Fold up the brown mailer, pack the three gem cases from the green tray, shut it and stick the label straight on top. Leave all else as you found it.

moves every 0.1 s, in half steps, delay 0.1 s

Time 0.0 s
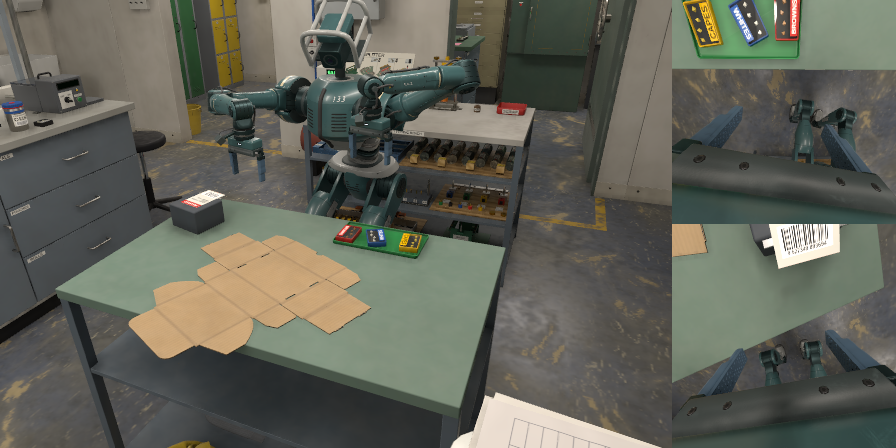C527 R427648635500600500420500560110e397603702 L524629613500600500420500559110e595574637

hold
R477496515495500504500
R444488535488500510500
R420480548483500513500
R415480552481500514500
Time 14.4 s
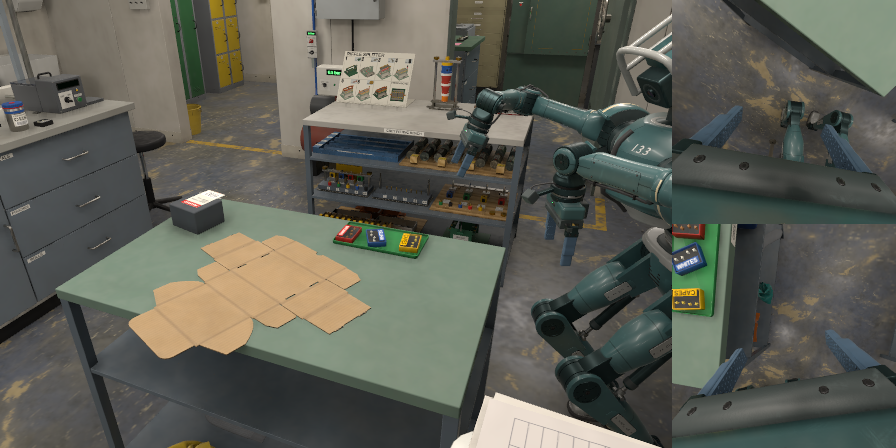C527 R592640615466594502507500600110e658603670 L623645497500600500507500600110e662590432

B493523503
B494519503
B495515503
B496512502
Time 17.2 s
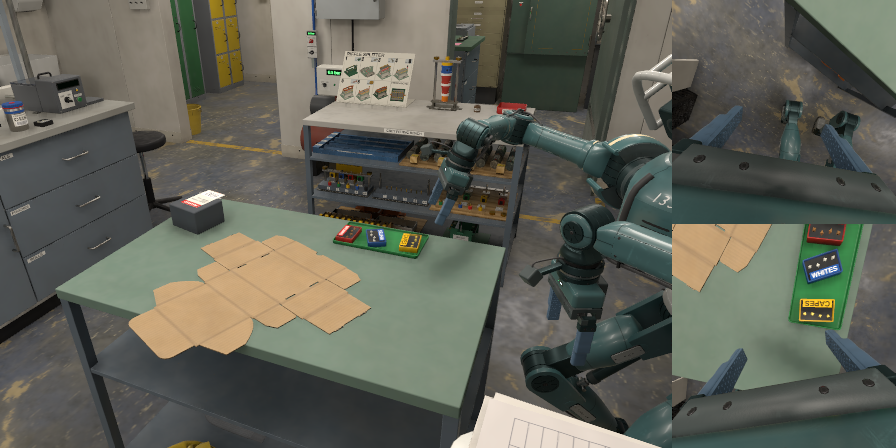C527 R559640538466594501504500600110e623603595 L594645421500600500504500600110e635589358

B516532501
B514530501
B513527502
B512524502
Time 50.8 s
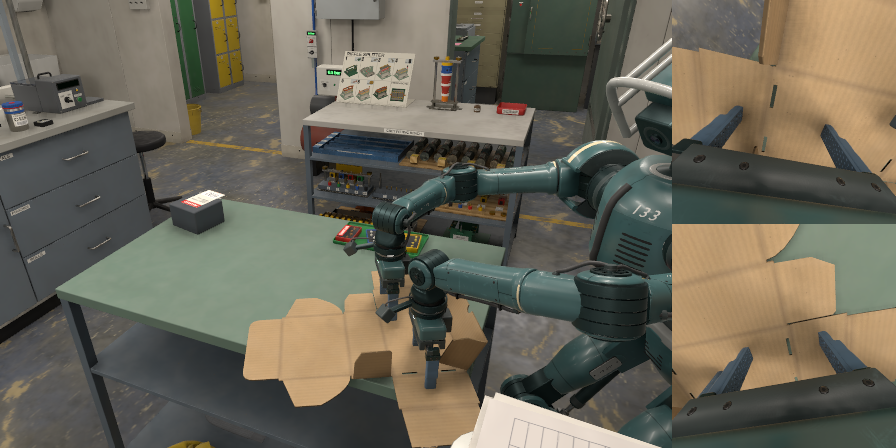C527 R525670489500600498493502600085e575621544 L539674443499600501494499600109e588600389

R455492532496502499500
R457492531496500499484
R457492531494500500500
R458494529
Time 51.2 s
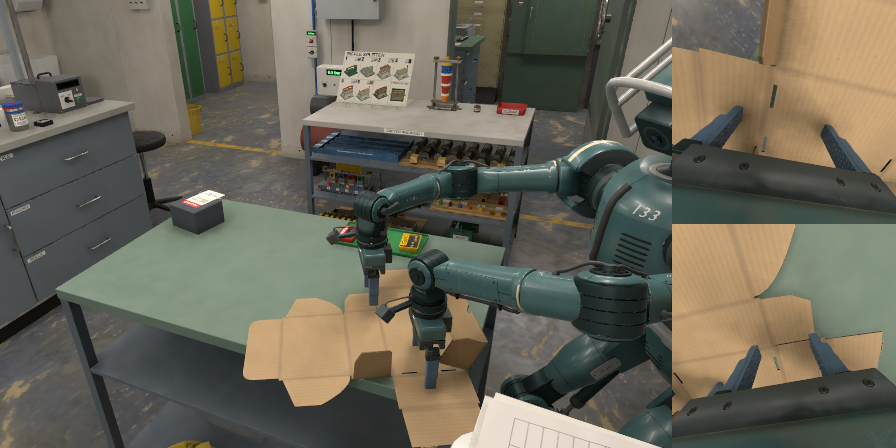C527 R515667496501600494493506600060e575619543 L539674443499600501494499600109e588600389

R474498518498502501500
hold
R496502501
hold
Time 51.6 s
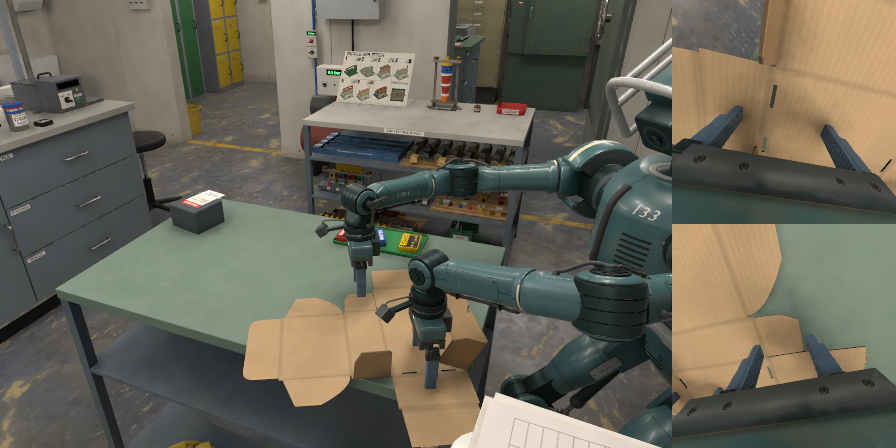C527 R511666499500600492494508600060e574618542 L539674443499600501494499600109e588600389

R496508499
R494528502
R493548504
R495546504
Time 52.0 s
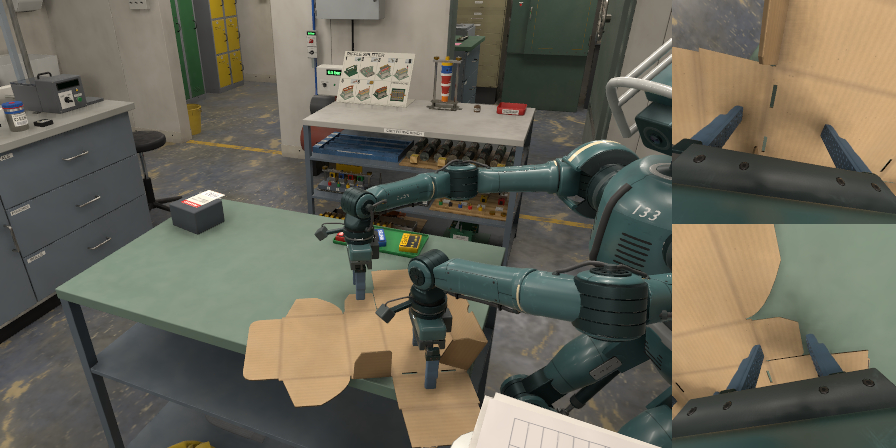C527 R511671500500600492494508600060e575620542 L539674443499600501494499600109e588600389

R495530497500498500500
R498514486
R499502475498500499493
R498486480487500498500
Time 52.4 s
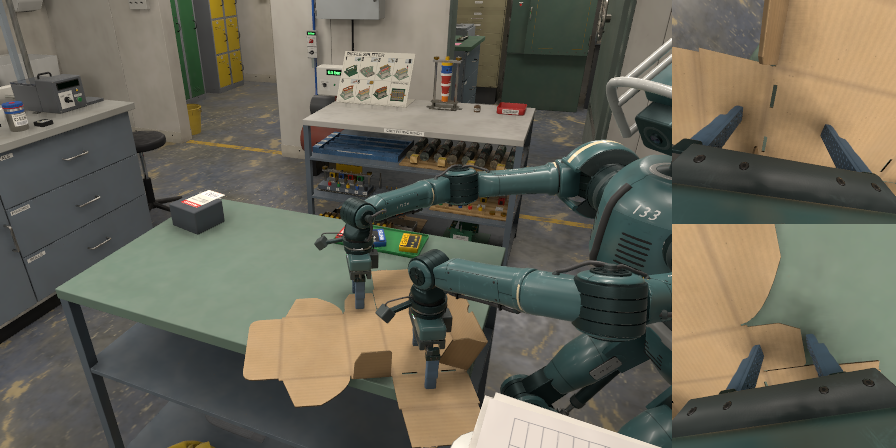C527 R511674498500600492494508600059e574621540 L539674443499600501494499600109e588600389

R499468488477500498487
R501462483468498499500
R503464474464498498487
R504462457472498498500
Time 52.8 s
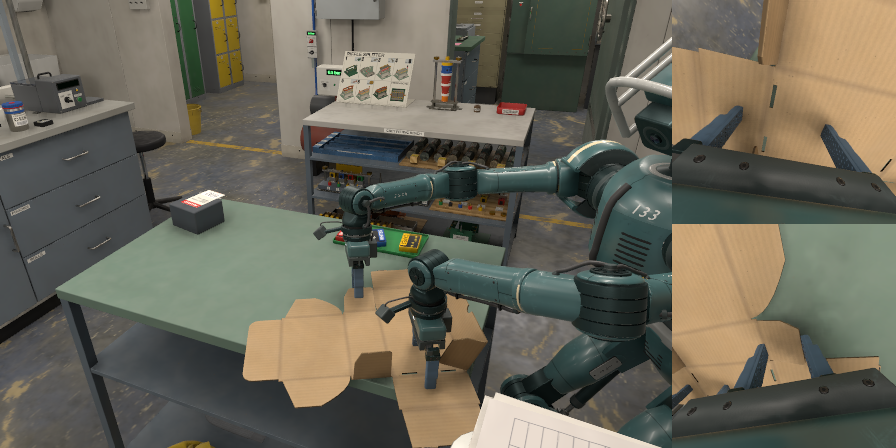C527 R510666498501597474495526596039e575621546 L539674443499600501494499600109e588600388

R505466430482498497485
R507490408489498497500
R508528404
R506568426
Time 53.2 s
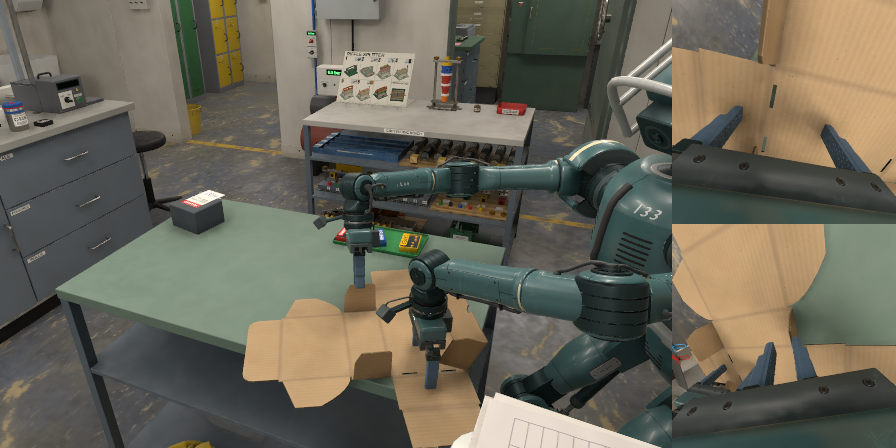C527 R511657482500594466493534594022e574617538 L539674443499600501494499600109e588601389

R504592457
R498556478
R498542494
R497532505
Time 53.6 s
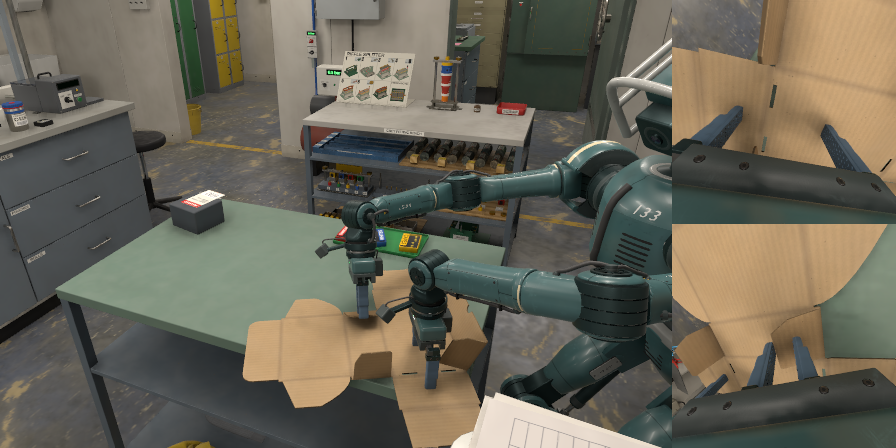C527 R512670475502594466494534594024e574623533 L539674443499600501494499600109e588600389

R496514509499500498503
R499470496500500500500
R505440488502502499506
R523448493503514495500
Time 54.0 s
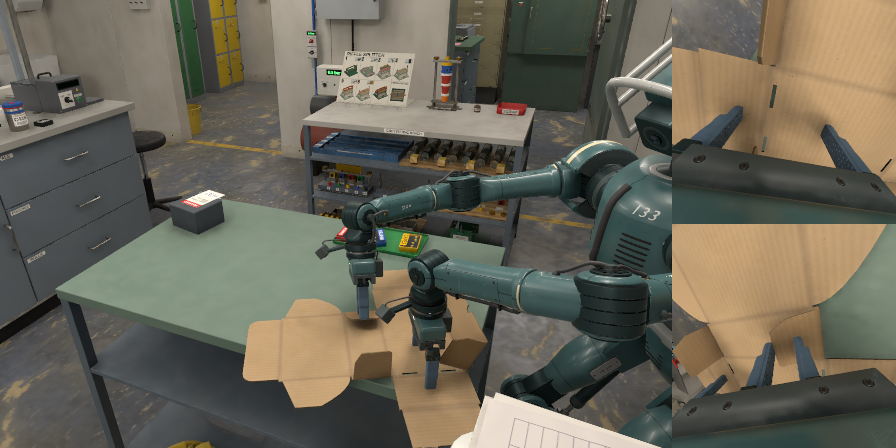C527 R513665475502594466495534594032e574621534 L539674443499600501494499600109e588600389

R541480513505528490506
R564506534509540487500
R575520545510550485506
R563520551508556483500
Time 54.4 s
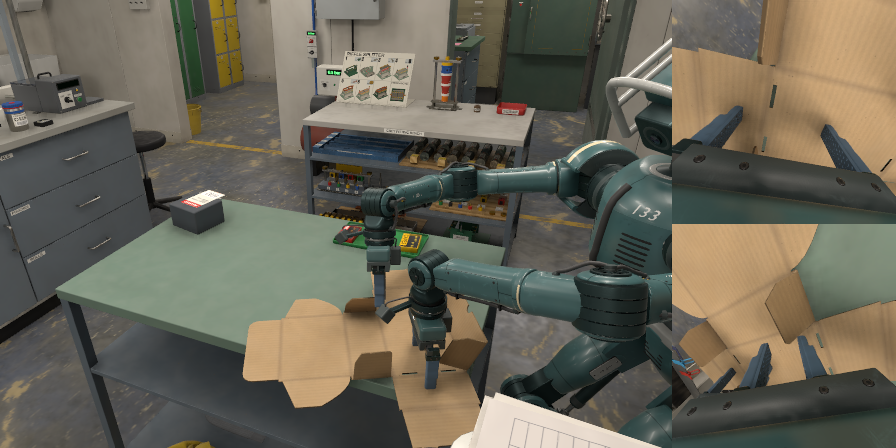C527 R526663481500596472525527593044e576623550 L539674443499600501494499600109e588600389

R544514550506560484506
R532510551504562484500
R528510554504564486505
R526510555504564486500
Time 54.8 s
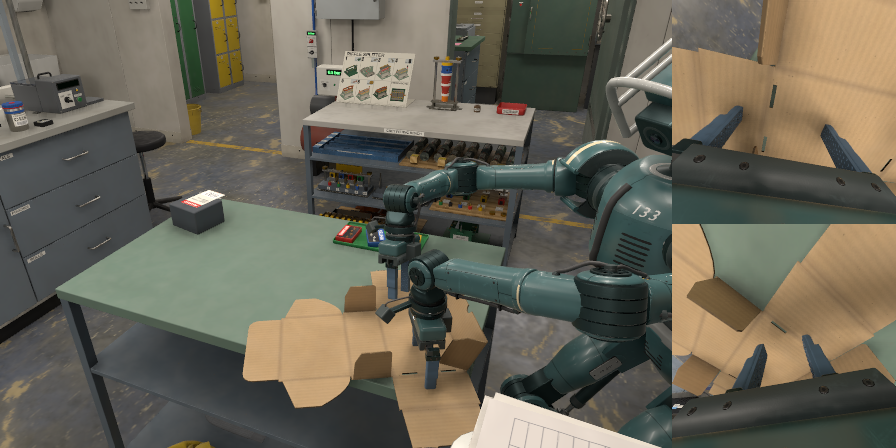C527 R535665493498597476567519572055e582624564 L539674443499600501494499600109e588600389

R524510555504562486500
R522510556502562487500
R522510556499562488505
R522510556497562488500
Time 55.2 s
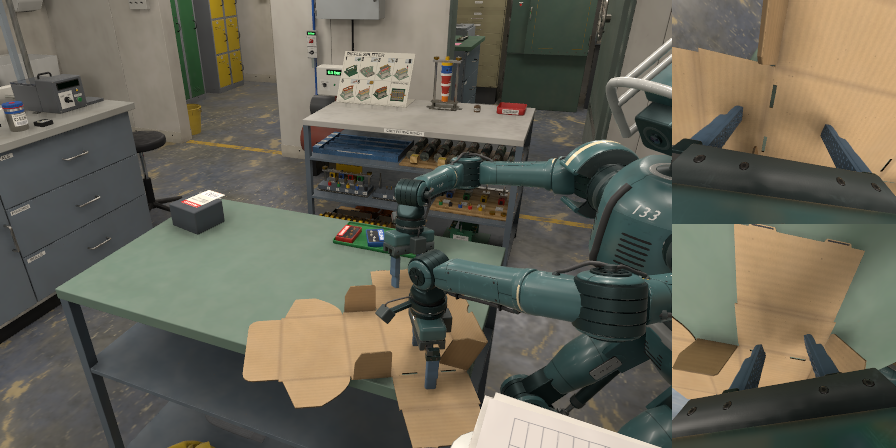C527 R540667504496598479592512538059e586625572 L539674443499600501494499600109e588600389

R521510552497560490500
R511508532498536494500
R501504510499512498500
hold
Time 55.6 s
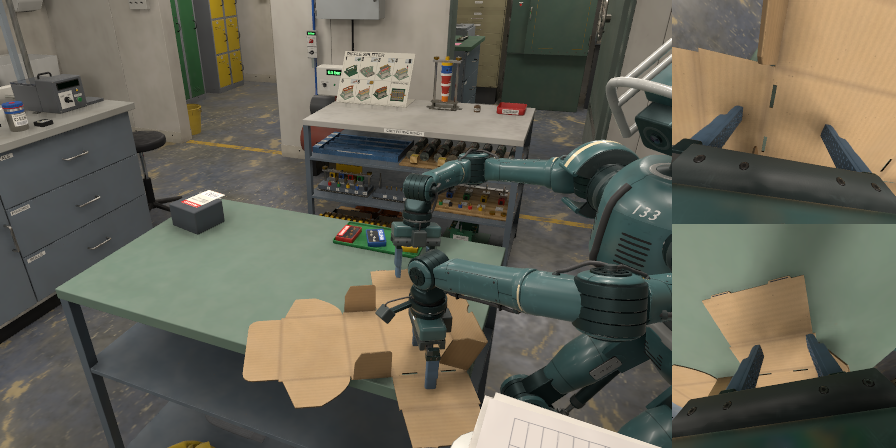C527 R544668513494598479600507504060e593625582 L539674443499600501494499600109e588600389

hold
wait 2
R496504501
R494506502
R496506499499500498500
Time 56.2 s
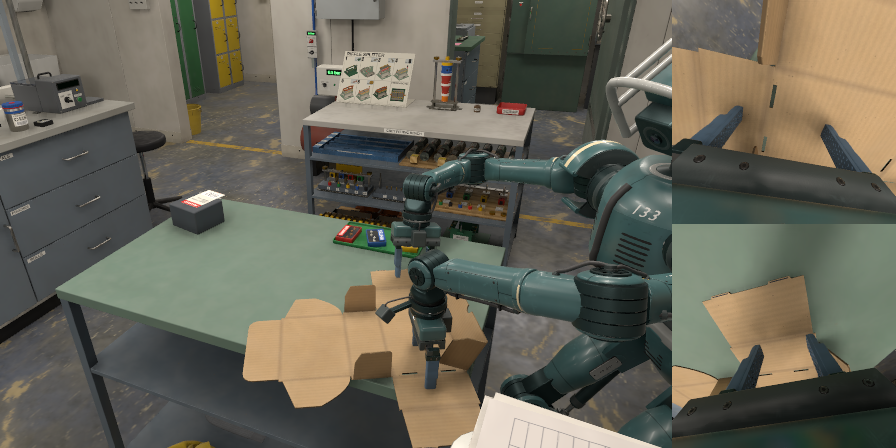C527 R543668513494598479600507505060e593625581 L539674443499600501494499600109e588600389

R498504499
hold
hold
R538502503
R578502502500498500500
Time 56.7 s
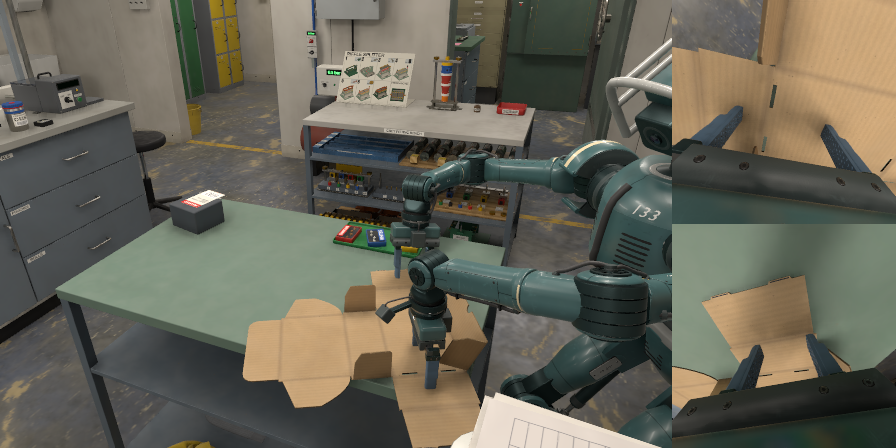C527 R543668513494598479600507505060e593626581 L539674443499600501494499600109e588600389

R568502489
R537502470
R506502457
R477502450
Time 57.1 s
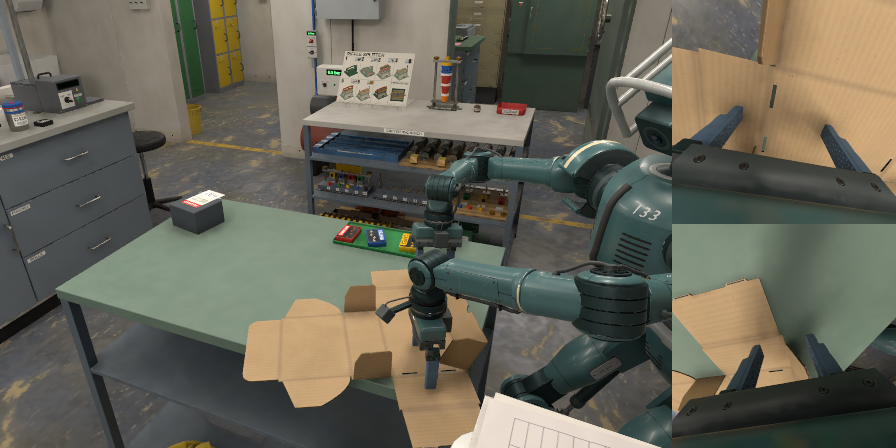C527 R557668509494598479600507505060e596626584 L539674443499600501494499600109e588600389

R442502458
R417502466498500499500
R422504448489500499500
R444508422481500499500
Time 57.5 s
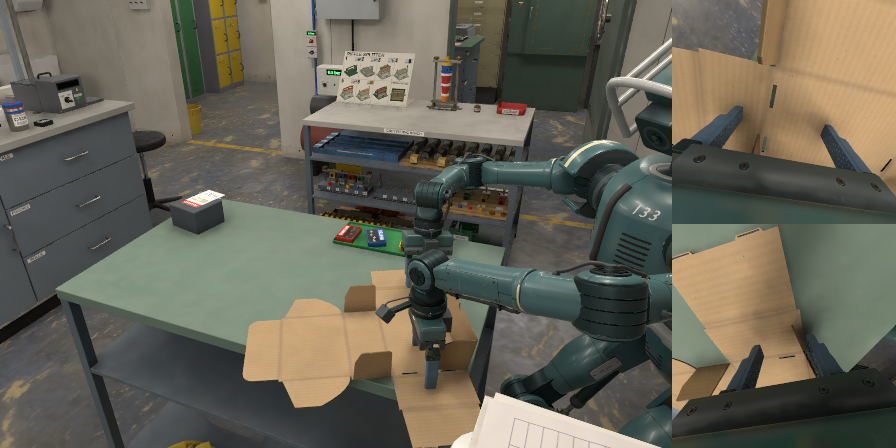C527 R544668500495597478600506505060e587627572 L539674443499600501494499600109e588600389

R480516408475500499500
R509520408473500500500
R527514436481500499500
R534508465
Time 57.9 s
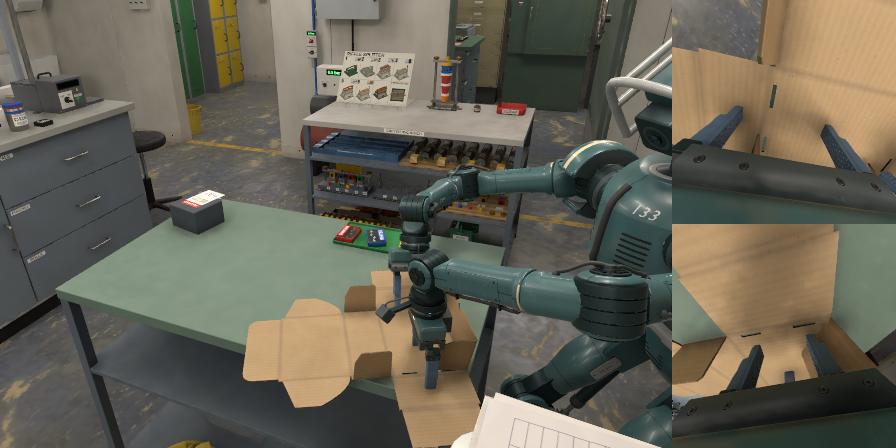C527 R542671481496592461600506505060e584633564 L539674443499600501494499600109e588600389

R521504488
R499502496
R463492500502500499500
R432480503508500500513
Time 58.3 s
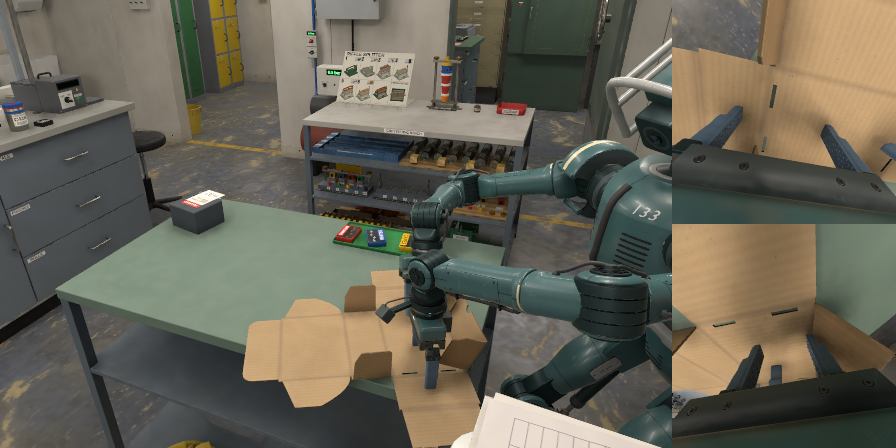C527 R545671478496592460600506505060e583632563 L539674443499600501494499600109e588600389

R441470505511498495500
R461464509514498492525
R465456514515498494500
R457454517515498496519
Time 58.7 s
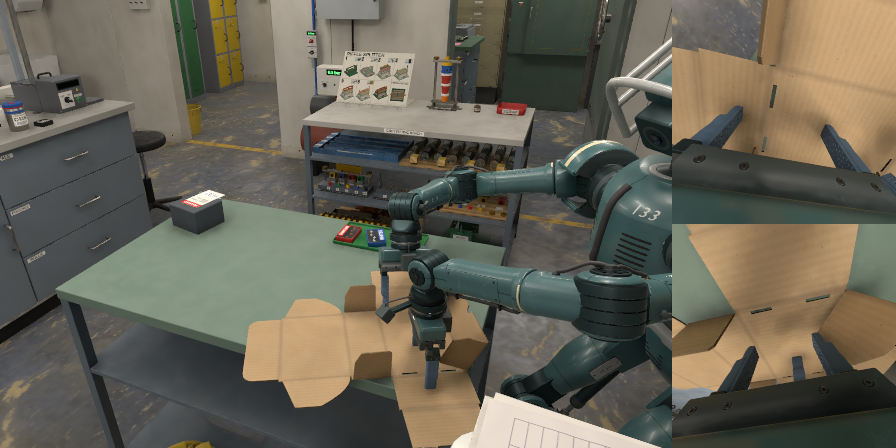C527 R533663480500595468600502506084e578625554 L539674443499600501494499600109e588600389

R445456518516500497500
R436464523519500501514
R427482536519500501500
R425498543515500502500
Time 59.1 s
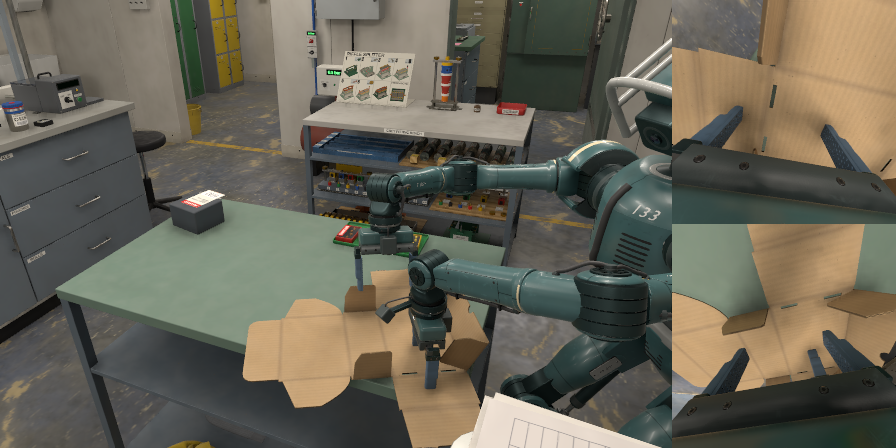C527 R521654484502598481600500507109e574615542 L539674443499600501494499600110e588600389

R451504531509500502500
R481504512
hold
hold
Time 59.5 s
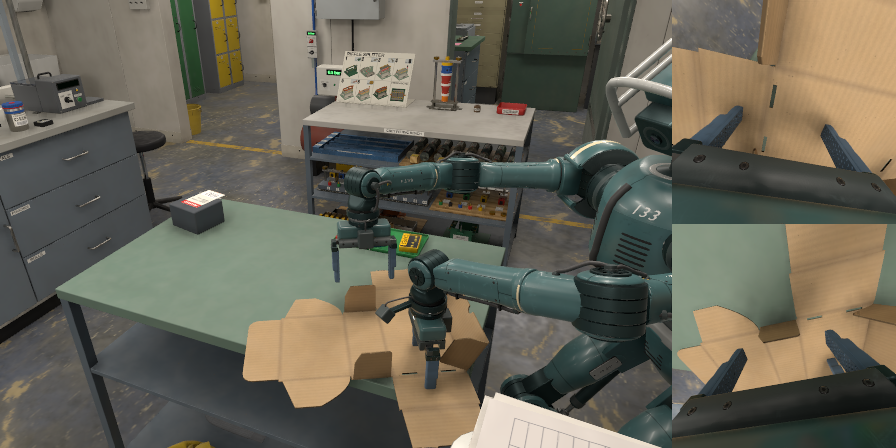C527 R513654490501599486600500507109e574613538 L539674443499600501494499600110e588600389

R495528497
R495554497
R497562497
R499556498
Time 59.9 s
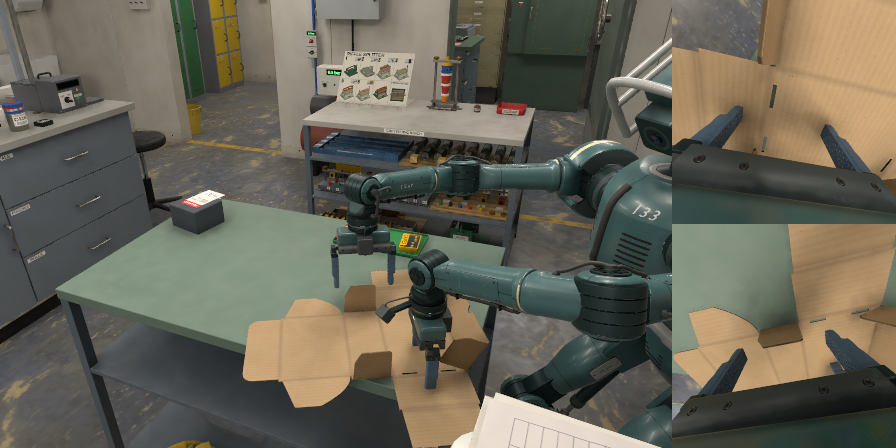C527 R513661489501599486600500507109e574617538 L539674443499600501494499600110e588600389

R511532501
R521504502501502498500
R526482503500502494500
R525470501501500489500
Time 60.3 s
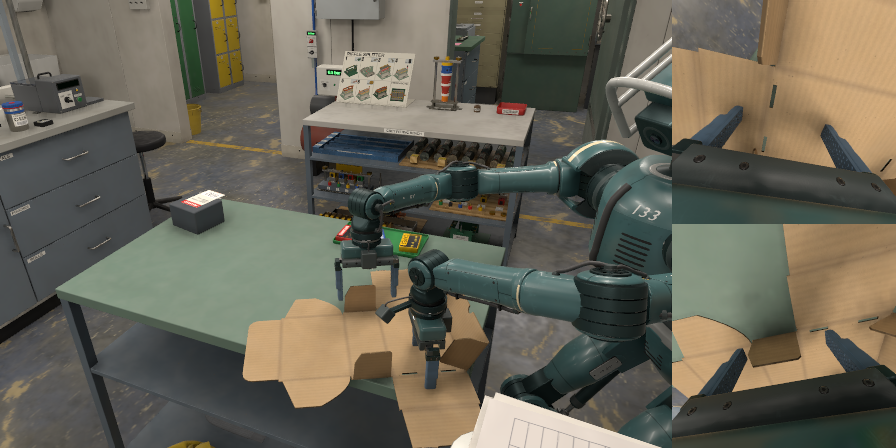C527 R516665489501599486600500507109e574619541 L539674443499600501494499600110e588600389

R532466501501498487500
R537468500501498487500
R544476502501498489500
R551486502501498489500
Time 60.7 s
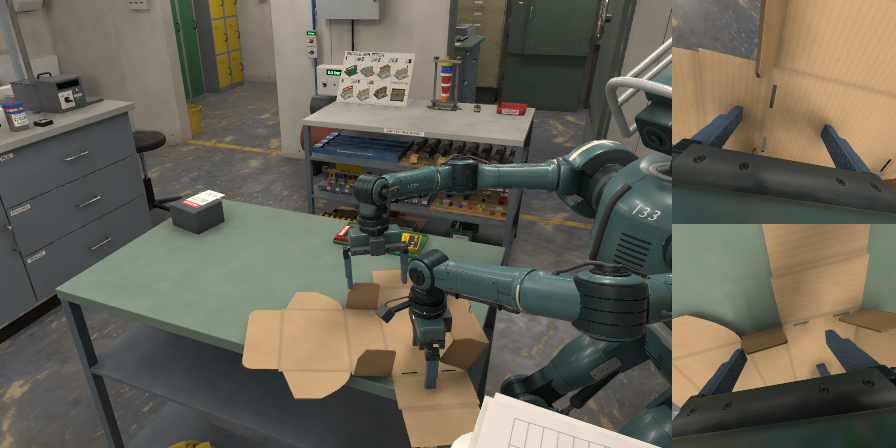C527 R523656490507599486600494507110e575616546 L539674443499600501495499600109e588600389

R552494501501498489500
R554502501501500489500
R557508502501500487500
R553514503501498483500
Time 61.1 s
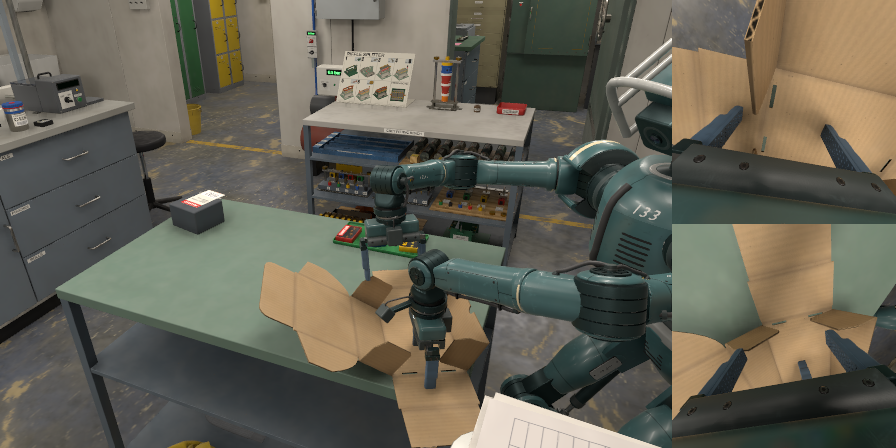C527 R533652490508599486599493507110e577616553 L539674443499600501495499600109e588600389

R534516503
hold
hold
hold
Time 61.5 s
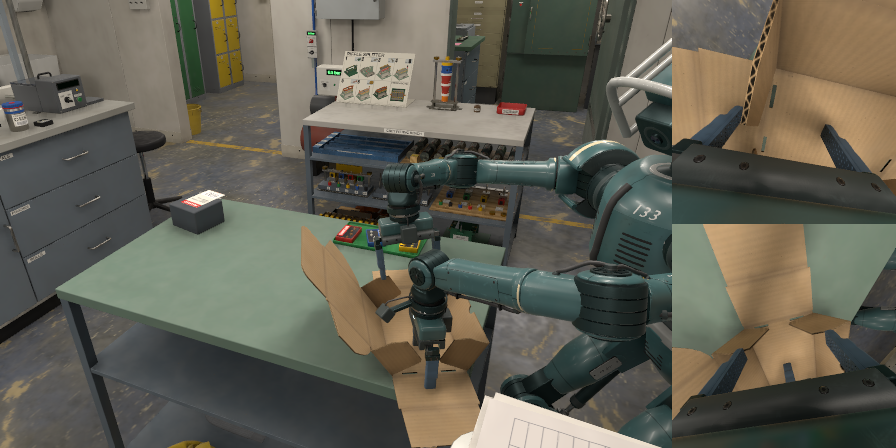C527 R539652491512598487599489508109e577617554 L539674443499600501495499600109e588600389

R509516502
R517516501502502491493
R517518501501502487500
R513518502502500485488
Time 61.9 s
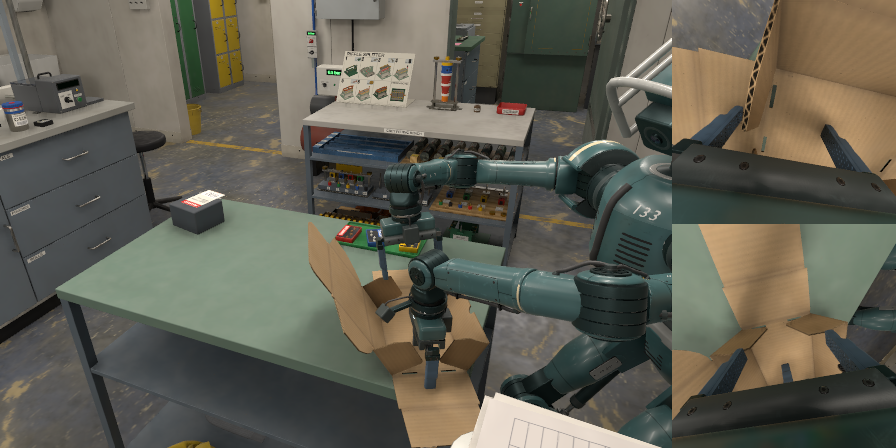C527 R541652491513598487599488507102e578617555 L539674443499600501495499600109e588600389

R505522503502500499500
R501524502501502516500
R501522502499500513500
R498518501
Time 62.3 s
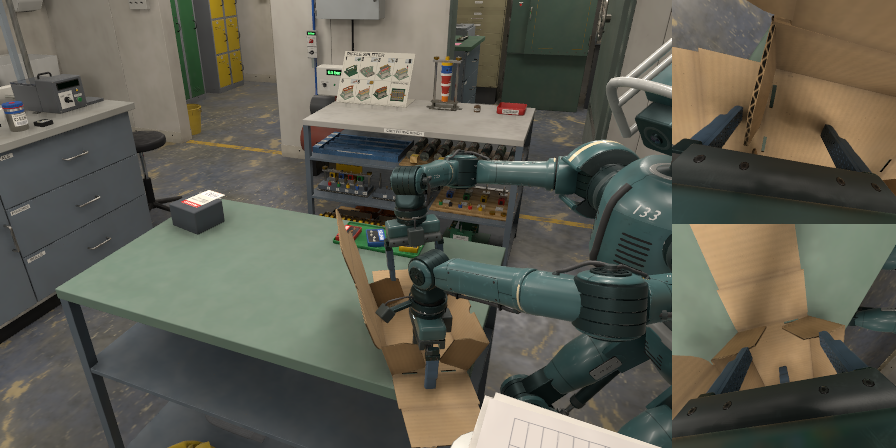C527 R543654491506599487600495507094e579618559 L539674443499600501495499600109e588601389

R494514500499500498500
R489516499500502500487 L499522498
R487518498502502499500 L499484498
R487518498502500499482 L498442499
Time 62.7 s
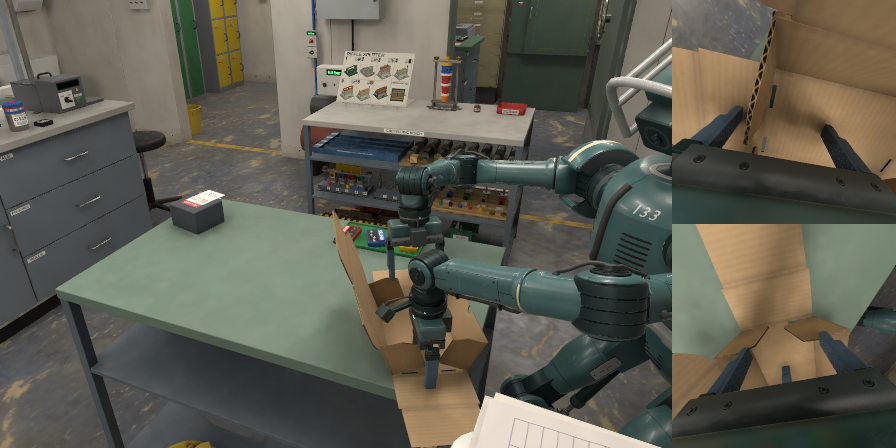C527 R541654491503599486600497506084e579618559 L539674443500600501495499600110e588600389

R494516500 L496404501
L498402499e511450503
L500422494499500498500
L501446487499502498486
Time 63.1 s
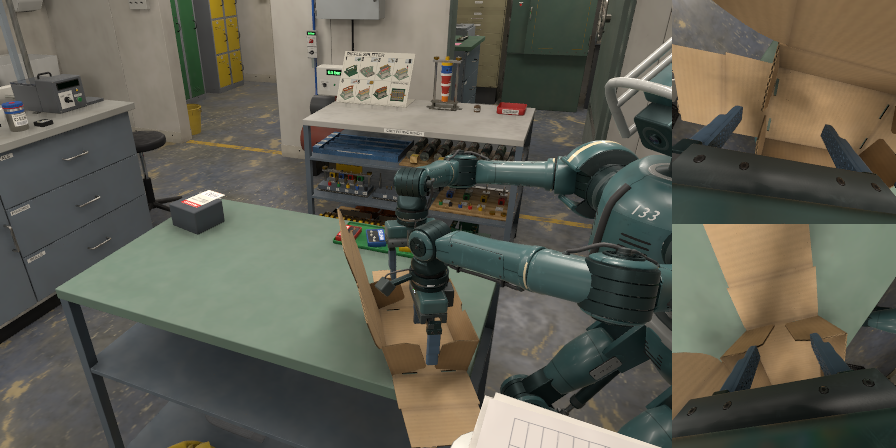C527 R540655491502599486600499506071e579618559 L539655443500600500494500600110e591590388

L500474473
L502494458500500500473
R500518500503500497500 L503504447
R498520499507500496490 L502504443500500500477
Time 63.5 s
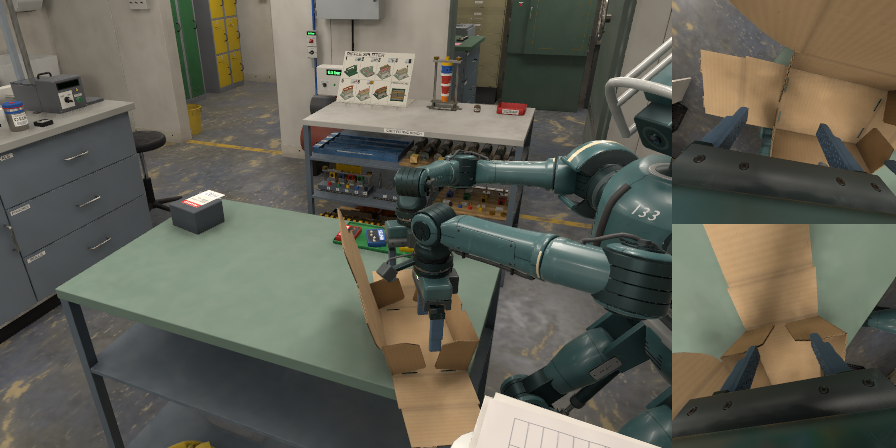C527 R540655491502599486600499506071e579618559 L540649436500600500495500600087e594589382

R498524499509500495500 L504506443
R500528500507500494482 L504510443499500498481
R500530500 L502516443
R498530501502500493490 L502522443500500500482e522506467
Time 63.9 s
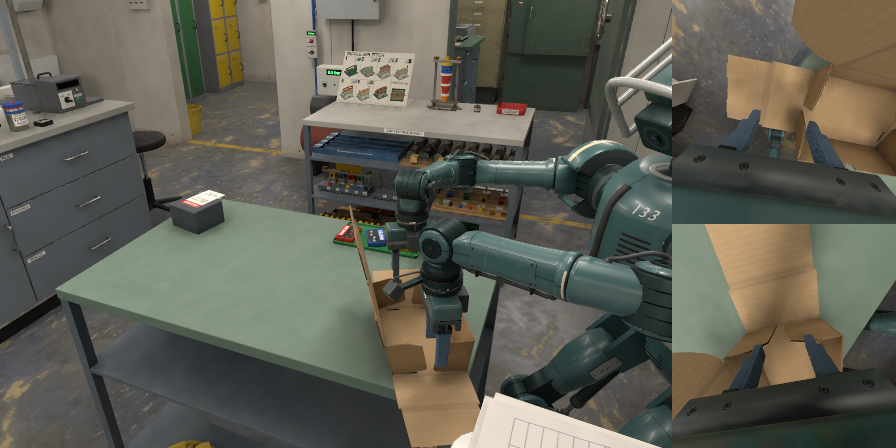C527 R540656491502600491600498506051e578618557 L541650424500600500495500600059e598591375

L502528443
R498524501 L502532443500500500460
L502536443499500498460
L503536445
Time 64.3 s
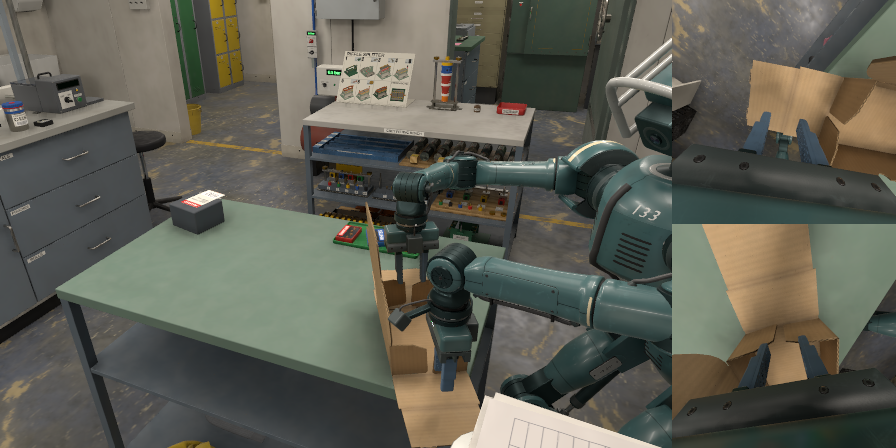C527 R540657491504600491600497506040e578618556 L542656410500600500495500600028e604594366

L503536445
L503534445
L501534446
L500532448
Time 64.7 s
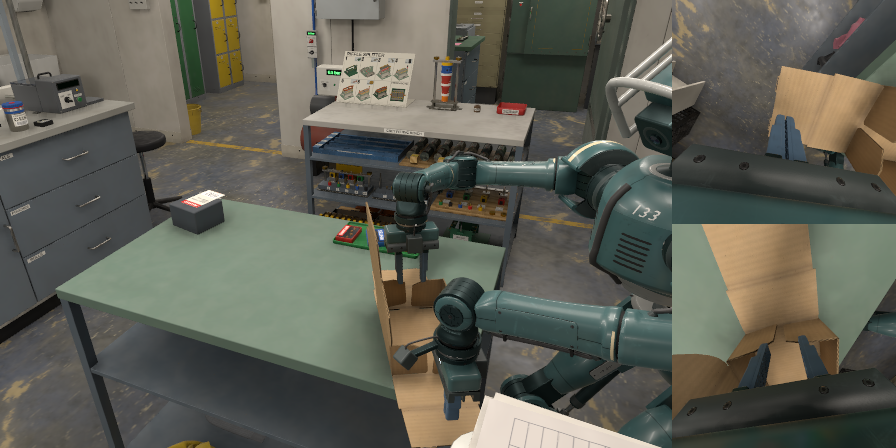C527 R540657491504600491600497506040e578618556 L543664398500600500495500600000e608599360

L501522468
hold
hold
hold
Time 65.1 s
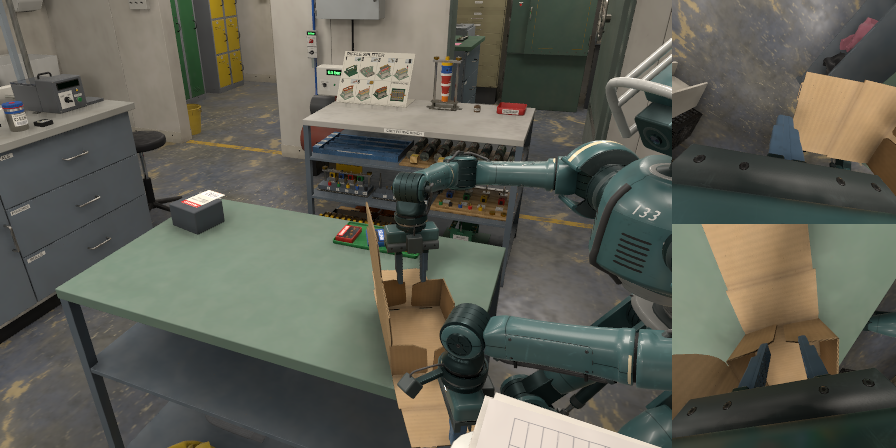C527 R540657491504600491600497506040e578618556 L544667392500600500495500600000e610600359

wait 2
R498526501 L495516497519500501500
R498530501 L494530495536500502500
L498536492542498500500e522530477
Re501504502 L497536497540500501500e519534480
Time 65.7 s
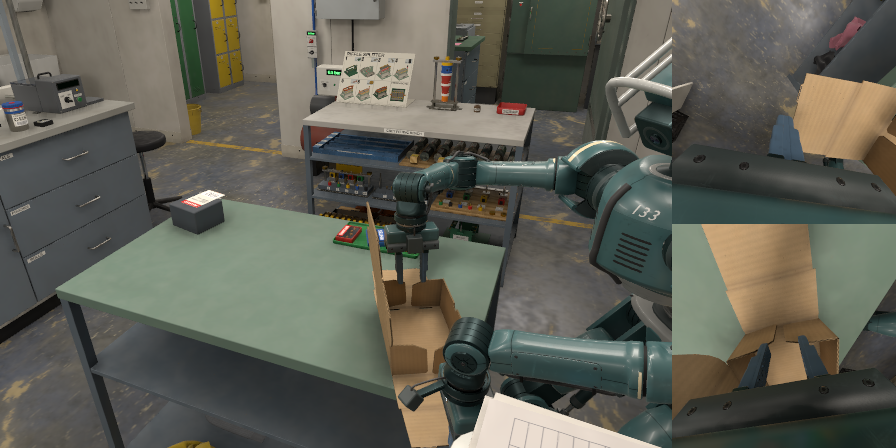C527 R540657491504600491600497506039e578618556 L543671391499599517495483598000e613605355

L495544506532500501500e509536489
L496550514521500500500
L497530524510500499500
L497500526
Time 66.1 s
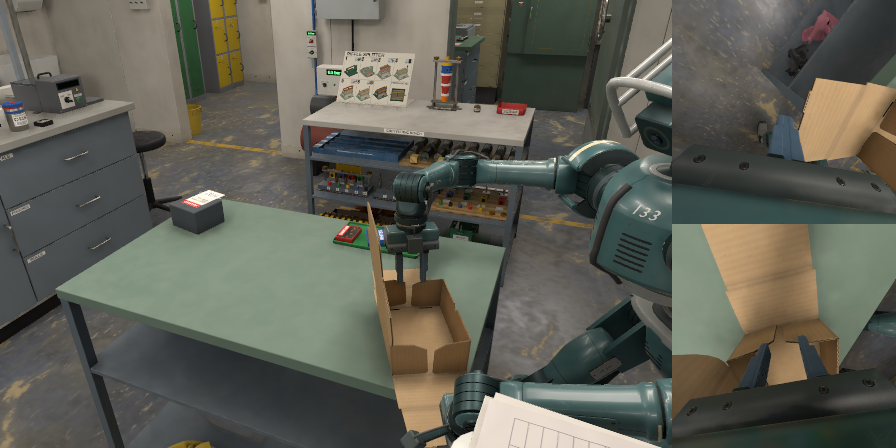C527 R540657491504600491600497506039e578617556 L543679392498593536495464593000e614611354

L497480518496500501500
L498472507492500500500
L498466509
L497462511
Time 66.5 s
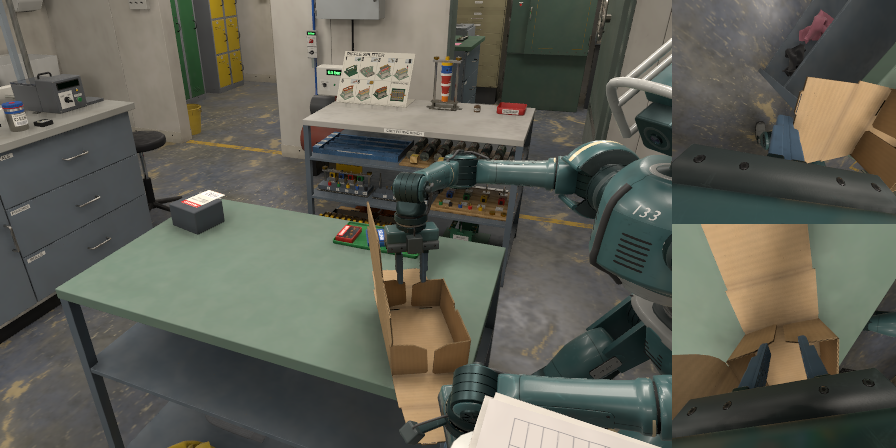C527 R540657491504600491600497506039e578617556 L543676395498594535495465594000e614609354

L495440520
L496426528504500499500
L495462535519500501500
R496528501501500498500 L495502539532500501512
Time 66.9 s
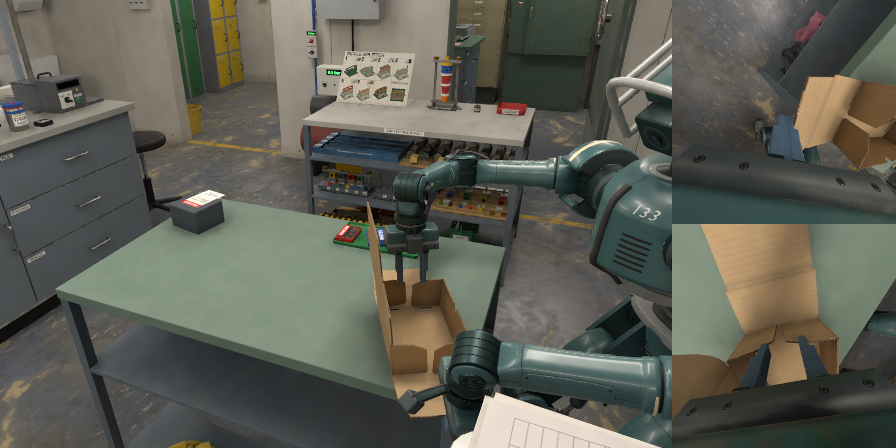C527 R540657491504600491600497506040e578617556 L543662400498593537495463593000e614605354

L495486547e495500504
L496450557498500499523e482468518
L495444556481500499500e471456529
L495460547472500498521
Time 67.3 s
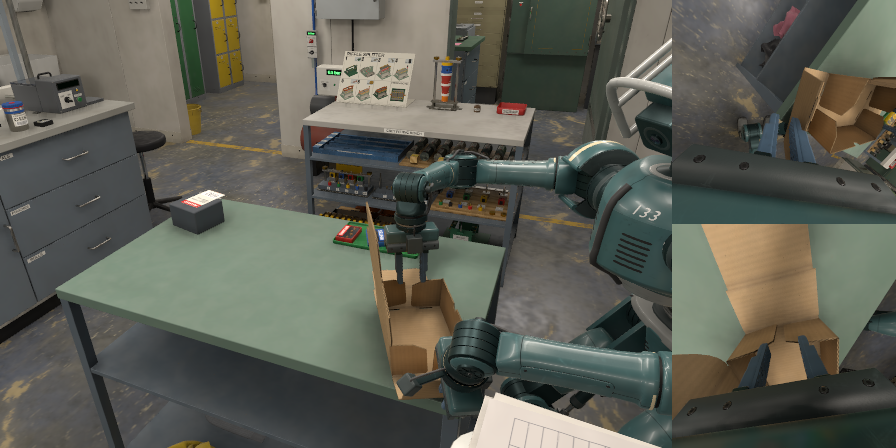C527 R540657491504600491600497505040e578618556 L542656410497590544495456589025e611602357

L494468545466500497500
L496472549464500498520
L495478554462500498500
L493484554462500498520
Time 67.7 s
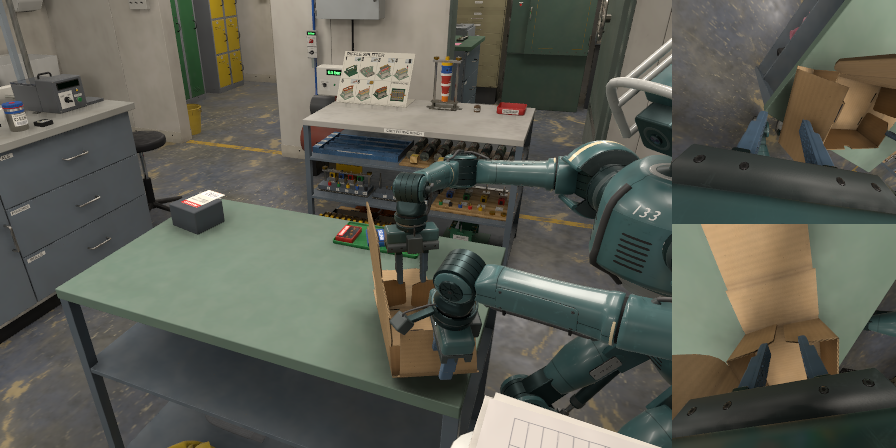C527 R540657491504600491600497505040e578618556 L542648421499598521495479598054e602592369

L493492554466500497500
L494498552472500498500
L494502531483500499500
L496504509
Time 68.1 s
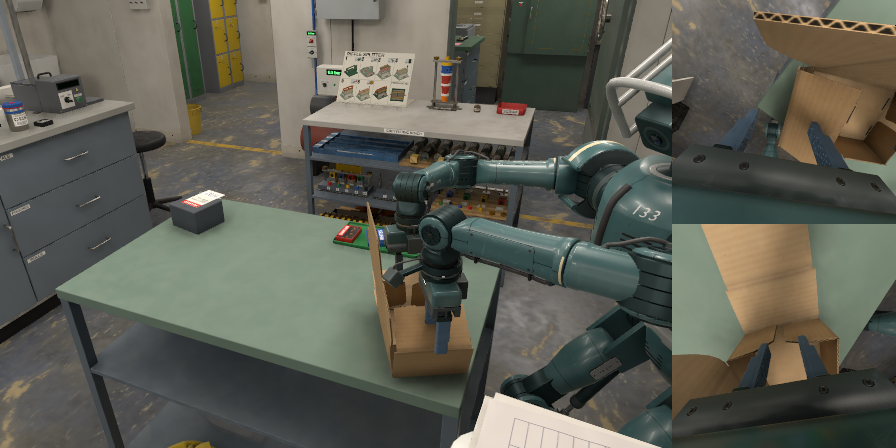C527 R540657491504600491600497505040e578618556 L541646433500600498495502600070e595586383

hold
hold
R500530500502500485500 L498514513494500500511e493494519
R502532501501500475500 L497526526489500499516e485494535
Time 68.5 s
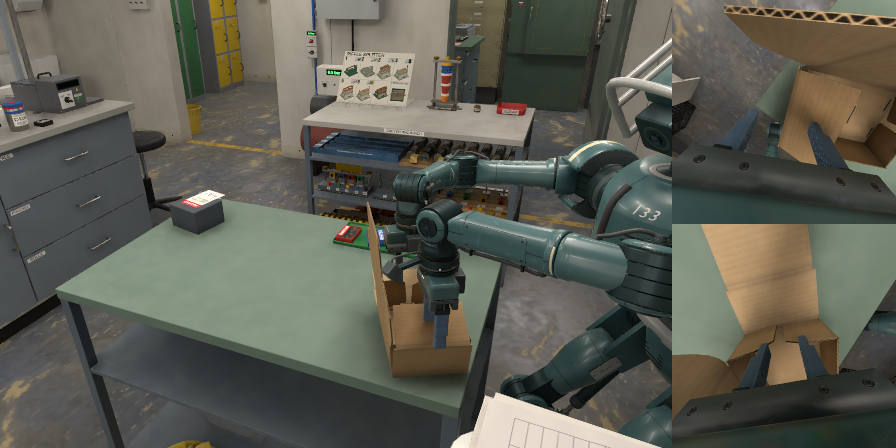C527 R540657491505600491600496506039e578617555 L541646433500600497494503600070e594586384

R502532501501500481500 L496546530489502499500
L497564524493502498497
L497566520504500499500
L497562511512500499483
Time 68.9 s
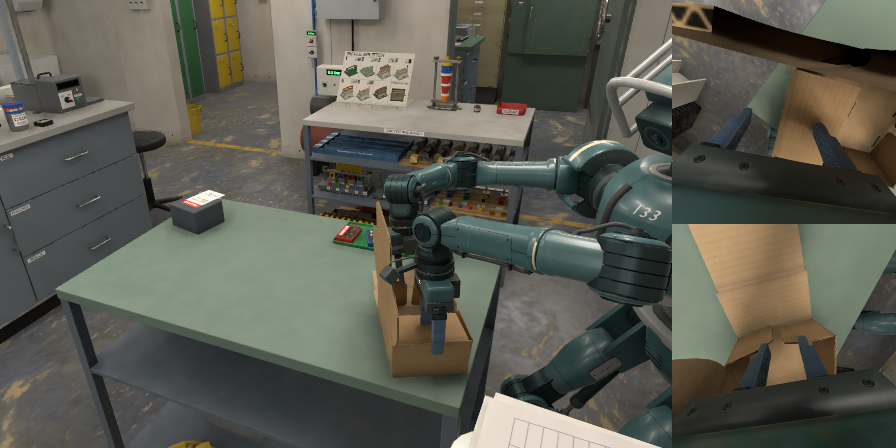C527 R541657491514599491599486506039e577618553 L541656439501600491495509599080e591590390

L496550501513500501500
L497540497508500500481
L498532494506500498500
L498526492504500499480
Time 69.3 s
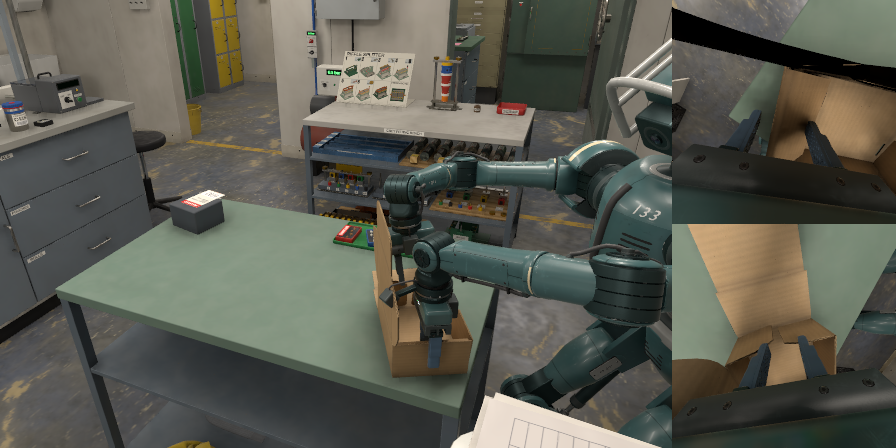C527 R541657491514599491599486506039e577618553 L541666440500600499495501600053e590595386

L497520490
R494530502 L495516491500500500460
L496514493500500500462
L497514488
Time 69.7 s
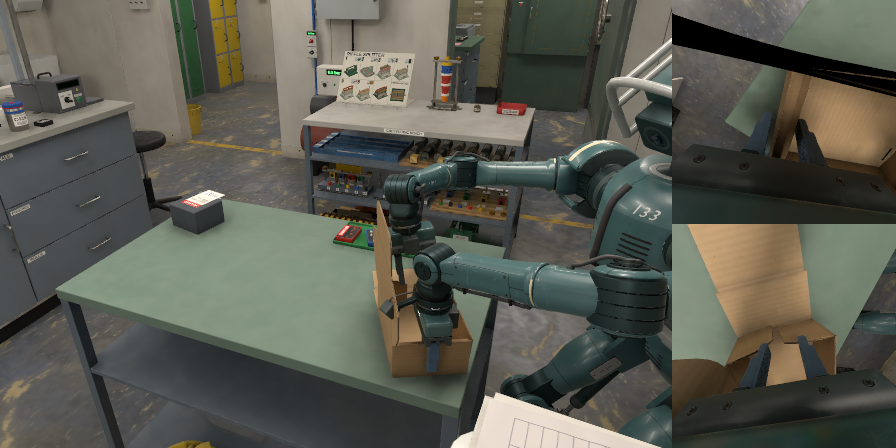C527 R541657491514599491599486506039e577618553 L541668439500600502495498600026e591596385

L498512486496500499500
hold
L497512497
L497510497
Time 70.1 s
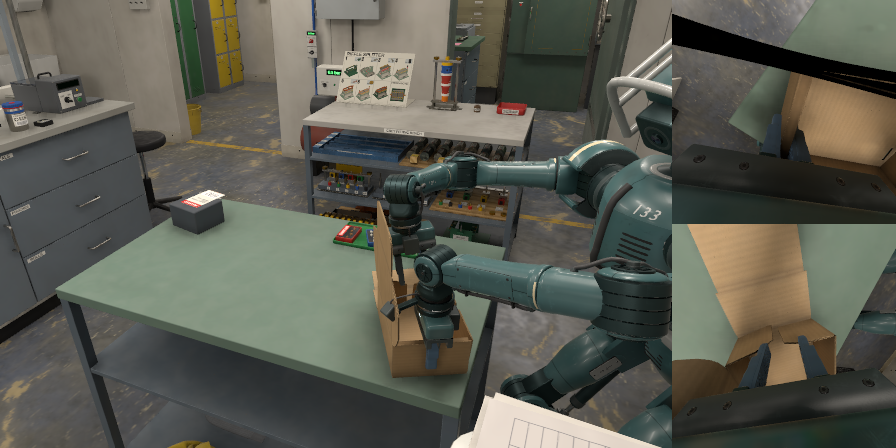C527 R541657491514599491599486506039e577618553 L541668437500600501494499600009e591596384

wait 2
L498520499
L498530499
L498542499
L497550497
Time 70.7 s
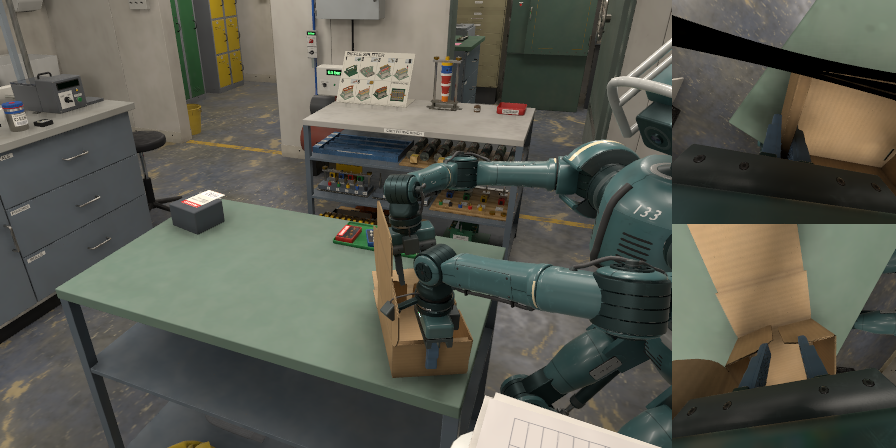C527 R541657491514599491599486506039e577618553 L541668437500600501494499600008e591596384

L499552496
L499550496
L499538496
L499530496
